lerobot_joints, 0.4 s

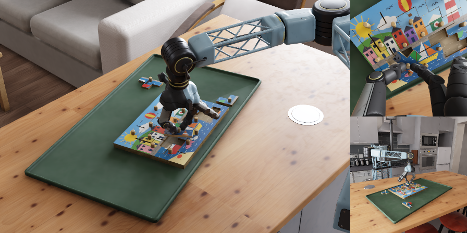R joints 60 92 85 105 78 -88 -11, 724 -149 76, 8 -14 -99, -54 -84 7, 9, tips 0 -19 176, 30 115 165, 0 13 178, -30 119 162. Torso joints 729. Base. Camera 73 1161 1160, 37 -73 -58, -90 -44 -3
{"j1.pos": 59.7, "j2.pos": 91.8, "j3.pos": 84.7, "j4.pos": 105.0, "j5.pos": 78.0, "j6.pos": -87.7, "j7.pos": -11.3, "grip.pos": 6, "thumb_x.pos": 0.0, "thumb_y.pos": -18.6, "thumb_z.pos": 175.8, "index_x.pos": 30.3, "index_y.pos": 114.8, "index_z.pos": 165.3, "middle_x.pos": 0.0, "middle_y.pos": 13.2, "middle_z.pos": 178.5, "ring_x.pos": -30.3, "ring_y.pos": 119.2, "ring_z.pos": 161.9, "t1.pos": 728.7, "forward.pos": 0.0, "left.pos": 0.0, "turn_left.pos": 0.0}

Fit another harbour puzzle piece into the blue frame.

{"j1.pos": 68.8, "j2.pos": 88.7, "j3.pos": 82.2, "j4.pos": 106.7, "j5.pos": 80.6, "j6.pos": -78.4, "j7.pos": -49.3, "grip.pos": 0, "thumb_x.pos": 0.0, "thumb_y.pos": -16.9, "thumb_z.pos": 175.2, "index_x.pos": 30.3, "index_y.pos": 119.3, "index_z.pos": 161.4, "middle_x.pos": 0.0, "middle_y.pos": 9.3, "middle_z.pos": 176.8, "ring_x.pos": -30.3, "ring_y.pos": 119.6, "ring_z.pos": 161.2, "t1.pos": 727.7, "forward.pos": -0.1, "left.pos": 0.0, "turn_left.pos": 0.0}
